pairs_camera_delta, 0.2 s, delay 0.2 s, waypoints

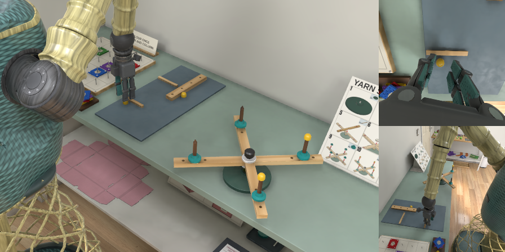R -246 -128 1907, -3 80 59, 56 50 -66, 37. Base. Camera 1109, 2 -80 -60

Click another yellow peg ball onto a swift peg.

position x=-1 y=+4 z=+3 | base forward=+0 left=+0 turn_left=+0.1
